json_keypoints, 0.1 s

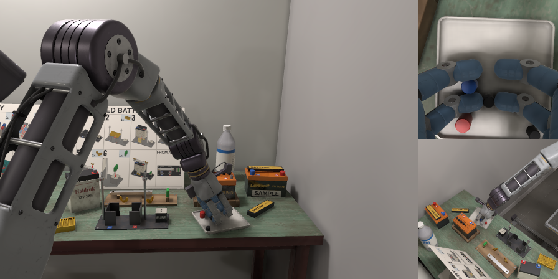R 697 534 10, 41 14 -90, 33 -94 1, 10, tips 18 -12 131, 18 13 131, -18 14 131, -18 -13 131. Camera 565 -303 454, 11 96 -25, 99 -10 4
{"arm": {"points": [648.1, 517.3, 118.7, 691.8, 547.7, 10.1, 701.7, 519.4, 10.3], "thumb": [18.4, -12.4, 131.0], "index": [18.4, 13.5, 131.3], "middle": [-18.4, 13.6, 130.7], "ring": [-18.4, -13.3, 130.6]}}

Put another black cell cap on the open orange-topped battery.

{"arm": {"points": [648.1, 519.8, 126.6, 693.4, 546.3, 18.1, 700.5, 525.9, 18.3], "thumb": [18.4, -8.6, 130.5], "index": [18.4, 7.6, 130.7], "middle": [-18.4, 10.5, 130.8], "ring": [-18.4, -10.2, 130.7]}}
